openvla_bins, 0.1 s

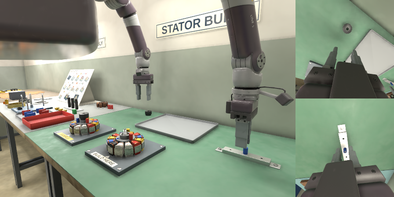R 272 121 500, 3 99 16, 65 -14 75, 27. L -21 -4 911, 2 99 16, 92 4 -38, 46. Base. Camera 259, -2 -99 -17

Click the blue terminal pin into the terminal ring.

128 130 128 128 128 128 72 128 128 128 128 128 128 124 128 128 128
